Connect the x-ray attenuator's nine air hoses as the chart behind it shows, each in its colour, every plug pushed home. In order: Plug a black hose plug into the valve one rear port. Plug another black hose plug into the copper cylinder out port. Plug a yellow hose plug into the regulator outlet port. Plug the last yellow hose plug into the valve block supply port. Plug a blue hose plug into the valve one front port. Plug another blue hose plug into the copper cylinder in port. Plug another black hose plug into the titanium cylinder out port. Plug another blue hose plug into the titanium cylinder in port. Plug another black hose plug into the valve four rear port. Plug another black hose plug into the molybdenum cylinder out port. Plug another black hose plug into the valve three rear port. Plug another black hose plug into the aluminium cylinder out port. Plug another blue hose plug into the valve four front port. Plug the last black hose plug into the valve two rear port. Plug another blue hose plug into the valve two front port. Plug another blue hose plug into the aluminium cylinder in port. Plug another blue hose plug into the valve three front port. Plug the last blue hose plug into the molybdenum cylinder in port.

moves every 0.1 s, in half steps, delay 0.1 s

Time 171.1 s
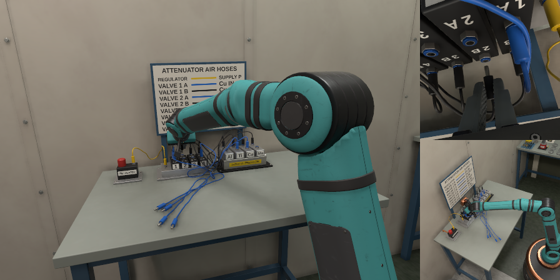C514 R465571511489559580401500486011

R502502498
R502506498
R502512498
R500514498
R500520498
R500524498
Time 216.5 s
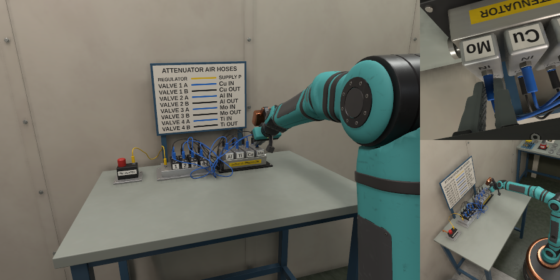C514 R550572517482559578403500477011

hold
hold
R501494494
R504486484
R506472464
R511454437
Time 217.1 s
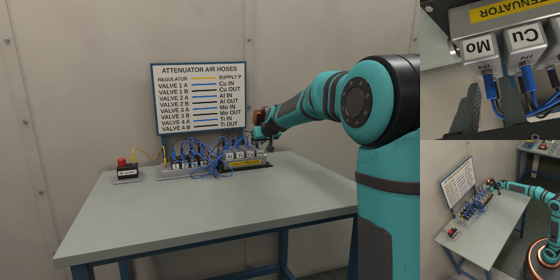C514 R550571516482559578403500477024

R511440408502498500500
R509428383506490501500
R503426365510482502540
R494428356515470506540
R486434353519464507540
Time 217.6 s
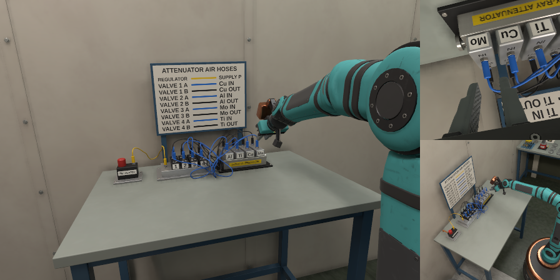C514 R552561500478557579404500474034

R474440354520460508540
R468448360519462507536
R466458377513472506500
R471468401
R475480428
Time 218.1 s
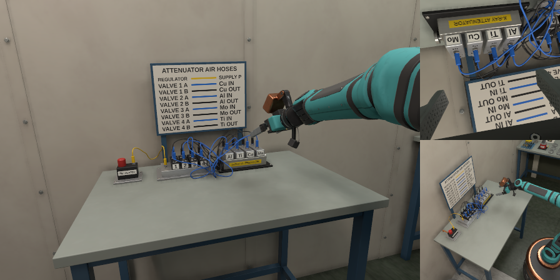C514 R548550473458547578412500452110

R484486452
hold
hold
hold
hold
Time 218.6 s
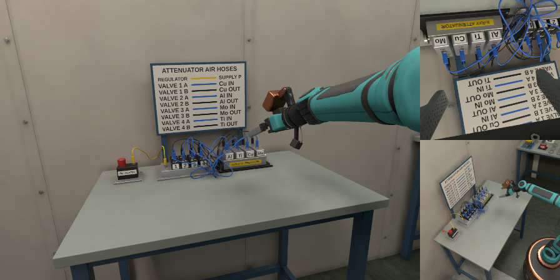C514 R544548463455546577414500450110

hold
hold
hold
hold
hold
